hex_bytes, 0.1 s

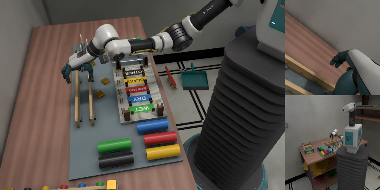R -263 668 712, -17 99 -3, -97 -17 -18, 70, tips 15 4 124, 24 87 125, 6 90 125, -10 41 66, -21 39 60. Base. Camera 1621, -1 73 68, 100 1 0

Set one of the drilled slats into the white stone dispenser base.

7FA84089780080080081680082F8008037D78018007D1800800800800800800800800800800
